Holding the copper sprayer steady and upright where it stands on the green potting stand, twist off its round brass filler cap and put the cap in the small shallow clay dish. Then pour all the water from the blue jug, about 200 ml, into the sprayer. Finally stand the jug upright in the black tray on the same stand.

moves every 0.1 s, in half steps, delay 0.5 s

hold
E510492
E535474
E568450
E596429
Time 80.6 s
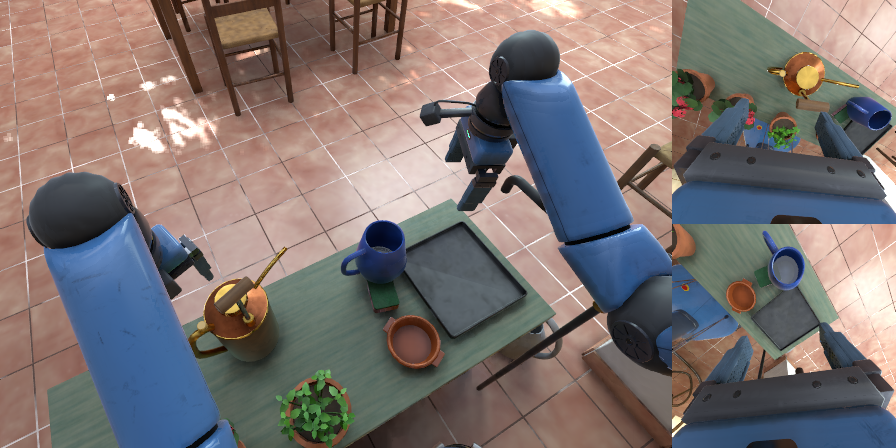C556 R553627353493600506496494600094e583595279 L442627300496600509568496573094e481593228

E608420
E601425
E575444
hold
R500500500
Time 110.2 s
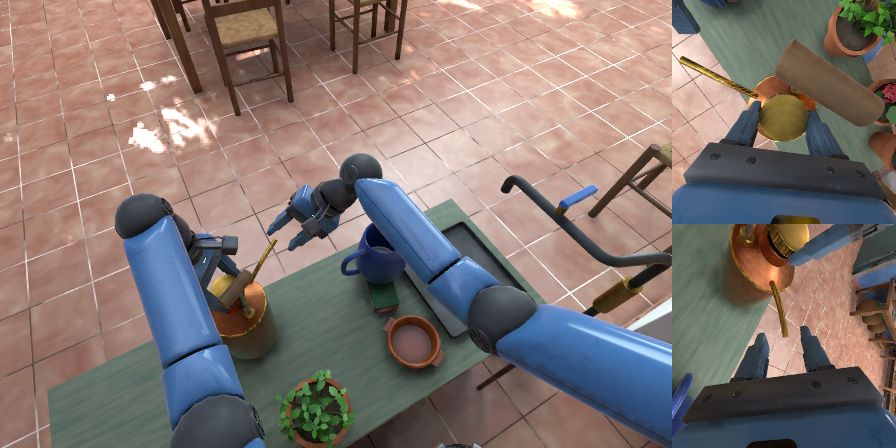C556 R471666352431572490429436530046e558629294 L448668321530595493479500402062e468619255

R573458558483530481500 L614496521502478501500
R560464544486524485500 L618504503503476499500
R541476528490516490500 L619512485501474498500
R523484516495510493500 L619516473498474499500
R512494507 L616522467498476499500
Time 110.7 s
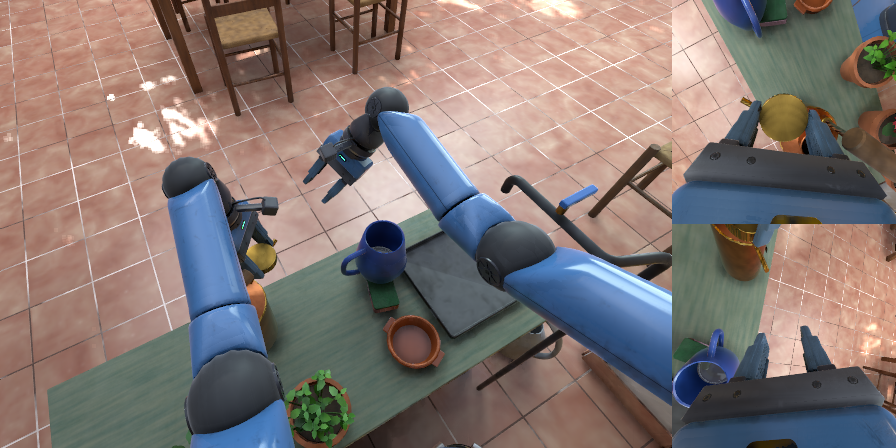C556 R491655376445583492433462563046e561611310 L466664337530595496488499401062e475609264

R503496502 L614528461501476498500
L610534457501476498500
L606538455498478499500
L603544453498480499500
L595548450501480498500
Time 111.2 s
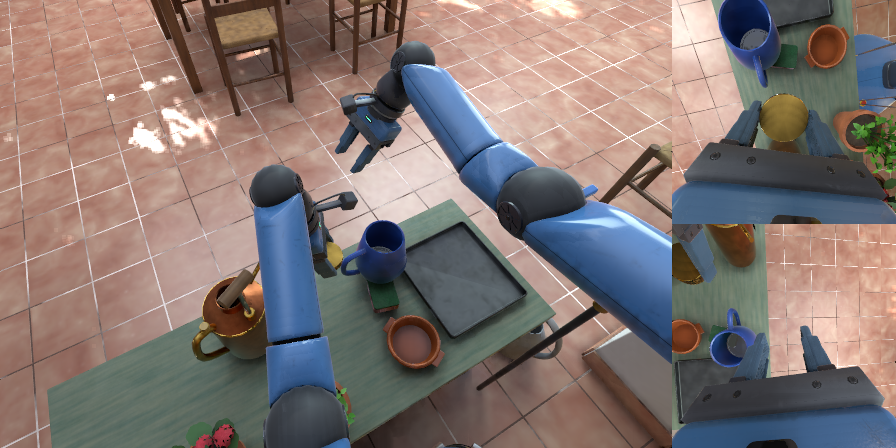C556 R505647386454588491443479580046e564596318 L498665336530595504513500401062e493627257

L581546454501484498500
L563540462500488500500
L543528474500492500500
L525516484500496500500
L511508493500498500500
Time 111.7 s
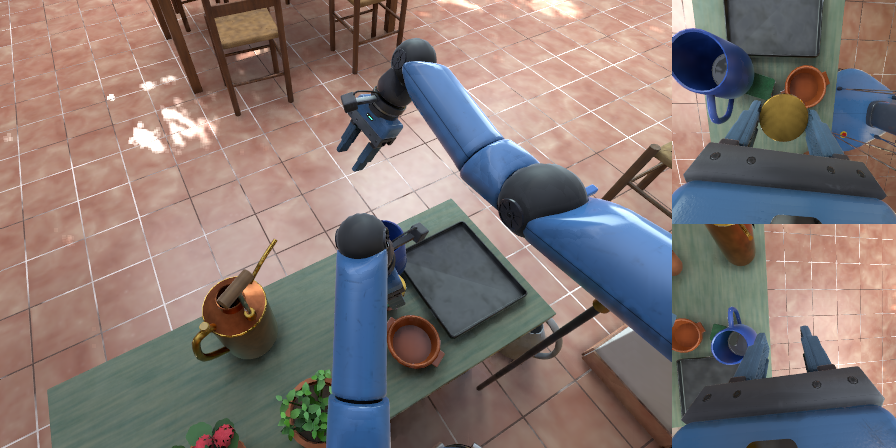C556 R506646387455589491444479580046e564596318 L529676324528595510534500406062e507643241

hold
hold
hold
hold
hold
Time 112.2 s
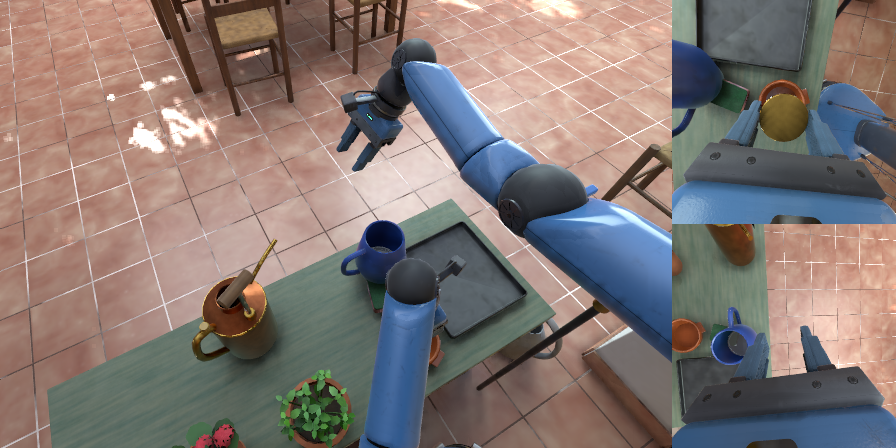C556 R506646387455589491443479580046e564596318 L544685314527595514544500410062e512649230

R500508500e501512498 L500506500e499508502
R500520500e501526498 L500520500e499520502
R500534500e500536500 L500534500e500534500
R500546500e500542500 L500544500e498542499
R500554500e500546500 L498554499e499544497
R500550500e500544500 L500550500e498542499
R500542500e500542500 L500540500e500542500
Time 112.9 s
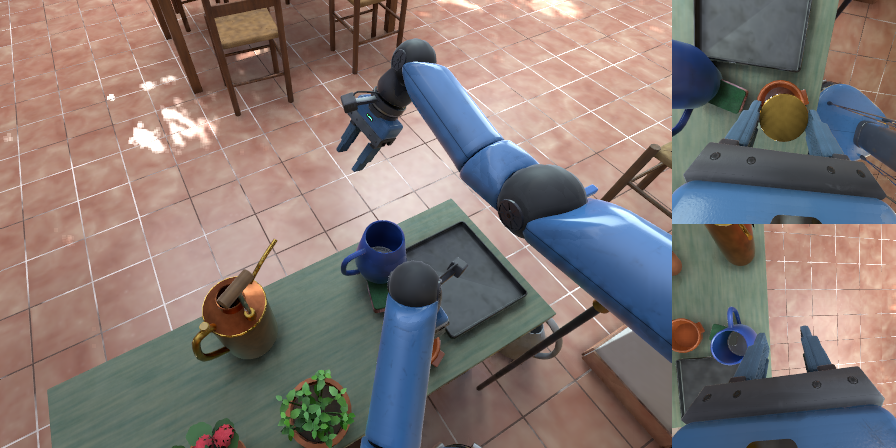C556 R506647387454589491444479580046e564597318 L544686314527595514544501410062e513650230

R500538500e500544500 L500538500e500542500
R501542498e500544500 L500542500e500542500
R500542500e500544500 L500542500e500540500
R500540500e500542500 L501540498e500542500
R500536500e500542500 L501536498e500542500
